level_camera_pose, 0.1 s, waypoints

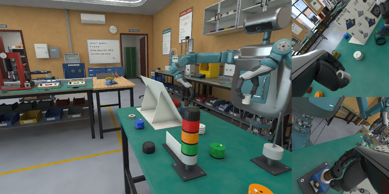R 279 275 1054, 0 100 1, 59 1 -81, 47, tips 15 16 124, 24 78 125, 7 78 125. L 449 174 681, 0 100 0, 100 0 -4, 21, tips 16 -29 124, 21 -63 124, 4 -67 125. Base. Camera 398, 0 25 97, 100 2 0
R570569514500600501559501419047t500500500i500500500m500500500 L612543420500600500600500496021t500500500i500500500m500500500 B500500500

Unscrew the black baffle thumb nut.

R570569514500600500489500401047 L612543420500600500600500498006t499494499i499501500m501505498
